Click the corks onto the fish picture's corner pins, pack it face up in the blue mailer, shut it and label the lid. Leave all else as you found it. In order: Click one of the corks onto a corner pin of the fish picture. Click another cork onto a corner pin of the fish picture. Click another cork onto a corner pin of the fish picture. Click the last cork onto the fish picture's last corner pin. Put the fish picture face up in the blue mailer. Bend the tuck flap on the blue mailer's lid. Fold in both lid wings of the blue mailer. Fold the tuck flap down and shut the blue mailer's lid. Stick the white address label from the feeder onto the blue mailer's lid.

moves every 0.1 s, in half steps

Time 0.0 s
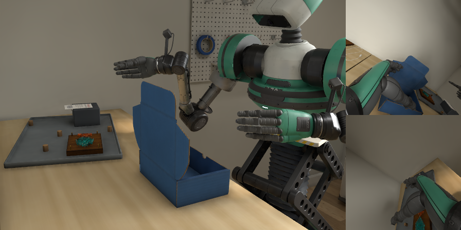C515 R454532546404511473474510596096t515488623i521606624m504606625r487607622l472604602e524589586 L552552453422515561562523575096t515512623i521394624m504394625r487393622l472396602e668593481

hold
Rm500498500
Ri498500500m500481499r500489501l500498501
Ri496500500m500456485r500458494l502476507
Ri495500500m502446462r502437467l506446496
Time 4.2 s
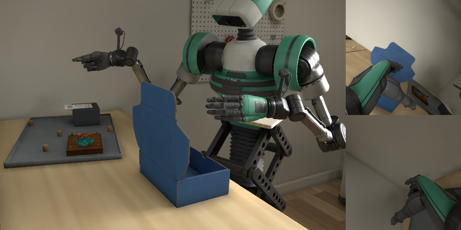C515 R406532588409511460461510592072t515488623i515606624m506544574r490540566l478539560e493590628 L536552493414515549551523583096t515512623i521394624m504394625r487393622l472396602e647593537

hold
hold
hold
hold
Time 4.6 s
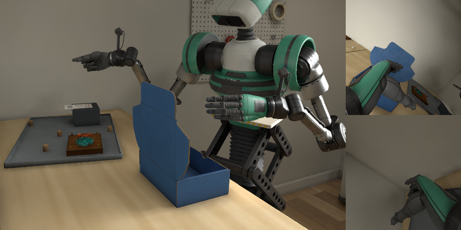C515 R405532589409511460461510592072t515488623i515606624m506544574r490540566l478539560e493590628 L536552493414515549551523583096t515512623i521394624m504394625r487393622l472396602e647593537

R515516494503500495500t500502500i500499500
R529536493506500489500t500507502i500493502
R545560488511498483500t500512501i500488501
R557576483514498478500t500515501i500485501e541518520
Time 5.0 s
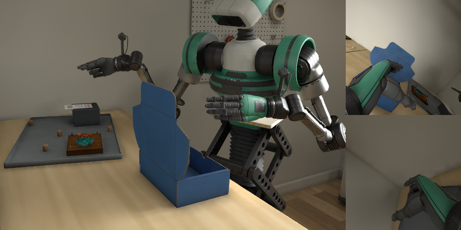C515 R412542587411521460461508592057t515498625i515595626m506544574r490540566l478539560e497592629 L536552493414515549551523583096t515512623i521394624m504394625r487393622l472396602e647593537

R562584482515498476500i500488500e545516522
R563584480516498475500t500510500i500488500e544514520
R563584480516498475500t500511500i500488500e544512515
R563586480516498475500t500511500i500488500e542510514
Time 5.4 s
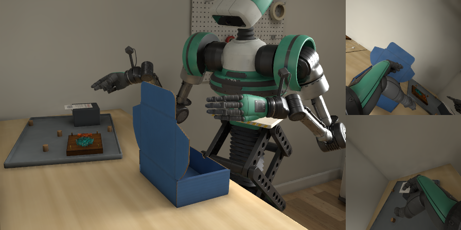C515 R424558583416539462461505592037t515510625i515581626m506544574r490540566l478539560e507595633 L536552493414515549551523583096t515512623i521394624m504394625r487393622l472396602e647593537

R562586482516498475500t500510500i500490500e555516500
R562586482514498474500t500509500i500495500e575522480
R562586479514498475500t500502499i500495499e573518483
R559582480515498476500t501519495i502477494m500500498r500500498l501500498
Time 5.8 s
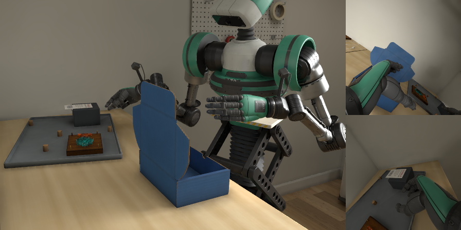C515 R440580579426559467460502592021t515521624i516570625m506544574r490540566l478539560e520599632 L536552493414515549551523583096t515512623i521394624m504394625r487393622l472396602e647593537

R547566485513498480500t500503500i500499500m501500500r499500500l501500500
R534548489508498486500t501512498i501491498m500500499r500500499l500500499
R517524494504500493500t500493502i499511503m500500501r500500501l500500501
R507508499502500496500
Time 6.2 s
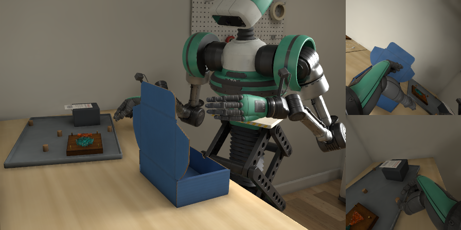C515 R446588577431567470460500592011t516528624i516565625m506544574r490540566l479539559e526599632 L536552493414515549551523583096t515512623i521394624m504394625r487393622l472396602e647593537

R500500500t499493501
Ri499503500
R498502499
R489510499
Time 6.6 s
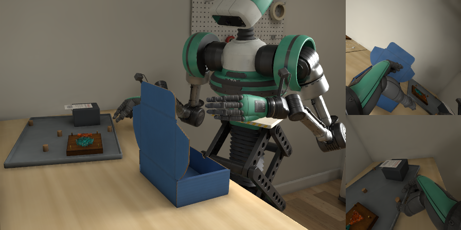C515 R446589577432567470460500592018t515524624i515570626m506544574r490540566l479539560e526600632 L536552493414515549551523583096t515512623i521394624m504394625r487393622l472396602e647593537

R479520497
R471530495
R469536494t500503500i500497500e491498504
R477538496t500508500i500491500
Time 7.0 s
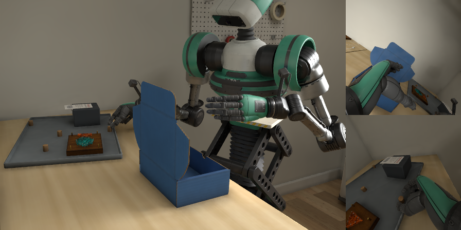C515 R441595576432567470460500592018t515524624i515570626m506544574r490540566l479539560e525599632 L536552493414515549551523583096t515512623i521394624m504394625r487393622l472396602e647593537

R491532500t500511500i501488500
R500520500t500503500i500496499l500500499
Rt501508498i502491497m500500498r500500498l500500498
Rt501513496i502487495m500500497r500500497l501500497
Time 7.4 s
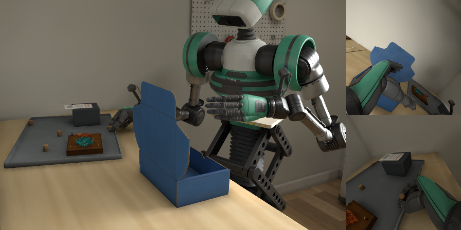C515 R439599576432567470460500592004t515533624i516559625m506544573r490540565l478539558e526599633 L536552493414515549551523583096t515512623i521394624m504394625r487393622l472396602e647593537

Rt501508498i501493498m500500497r500500497
Rt500505499i500496499m500500497r500500497l501501497
Rt500506498m500500497r500500497
R500496500t501507498i501494498m500500497r500500497l500500498
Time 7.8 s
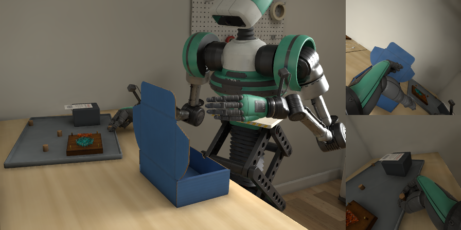C515 R439599576432567470460500592004t515533624i516560625m507544569r490540561l479540555e526599633 L536552493414515549551523583096t515512623i521394624m504394625r487393622l472396602e647593537

R500486500m500500497r500500497l500500498
R500476500t501507498i501493498m500500497l500500498
R500480500t501508498m500500497r500501497l500501498
Ri501493498m500500497l500501498
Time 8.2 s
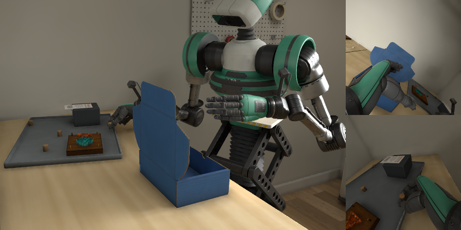C515 R439596576432567470460500592003t515534624i516559625m507544565r490540558l479540552e525599632 L536552493414515549551523583096t515512623i521394624m504394625r487393622l472396602e647593537

Ri501492498m500500497
Rt500508498m500501498r500501499l500501499
Rt501509497i502491497
R499498493500496500500t501510497i502490497r499501499
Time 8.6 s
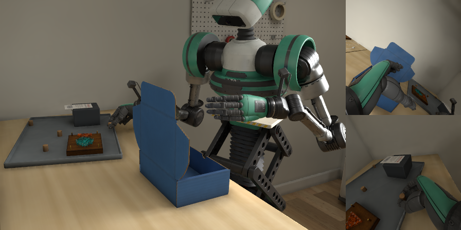C515 R439596576432567470460500591003t515534624i516559625m507545563r490541557l478542551e525599632 L536552493414515549551523583096t515512623i521394624m504394625r487393622l472396602e647593537

R496494475500490500500r499501499e480500498
R490488451498482499500t501511497i501490497r500502499e463498493
R487482424498472499500e449496485
R489474400500460500500i501489496r500501500e435492480
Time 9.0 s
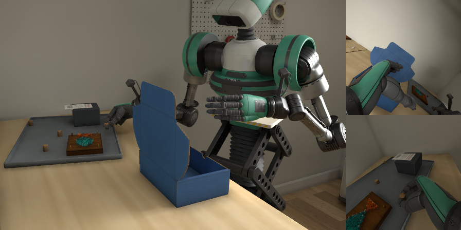C515 R438593563438567459446501584003t515534624i516559625m507545563r490543556l478542551e518599630 L536552493414515549551523583096t515512623i521394624m504394625r487393622l472396602e647593537

R492468382500452500500t502512497i502487496e422486475
R498462367500444500500t501514496i502486495e410476473
R506458357500436500500t502515495i503485495e400464475
R514458355500432500500i503485494e394452481
